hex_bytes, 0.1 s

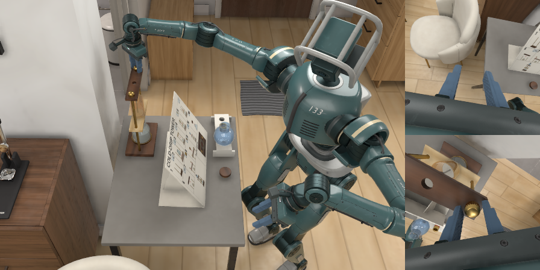R -258 1077 1360, 0 100 0, -66 0 75, 33. L 177 1027 617, -64 77 5, 8 0 100, 39. Base. Camera 1450, 1 74 67, 100 -2 0

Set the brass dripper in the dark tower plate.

8008008007FC80157EB22800800800800800800A59800800800
